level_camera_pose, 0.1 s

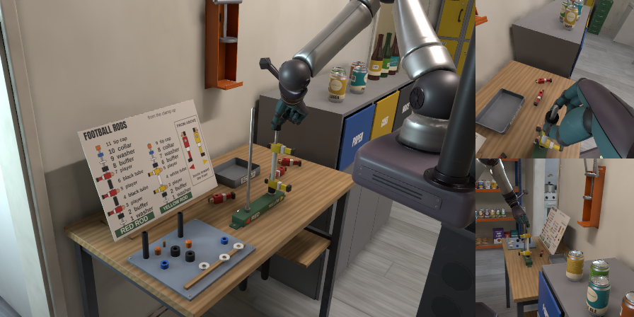R 135 396 1149, -35 90 27, 62 0 79, 9, tips 16 30 124, 16 62 125, 6 45 63, -10 43 56, -22 41 51. Base. Camera 652, 2 41 91, 100 -4 0
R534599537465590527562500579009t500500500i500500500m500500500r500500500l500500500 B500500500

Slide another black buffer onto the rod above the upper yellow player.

R534608537465590527562500579000t501514496i502486496l501499501
